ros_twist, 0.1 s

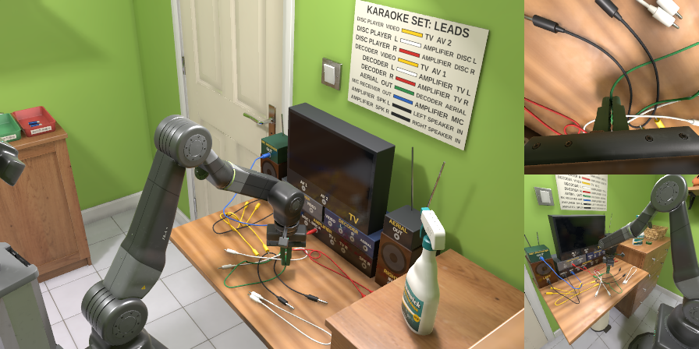R 561 -119 846, 5 4 -100, -61 79 0, 3. Base. Camera -393 -850 1822, 66 57 -49, 65 -76 -1

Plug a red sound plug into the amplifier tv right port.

twist: {linear: {x: -0.006, y: -0.011, z: 0.013}, angular: {x: 0.03, y: -0.03, z: -0.22}}
gripper: {position: 0.000}
cmd_vel: {linear: {x: 0.000, y: 0.000}, angular: {z: 0.00}}
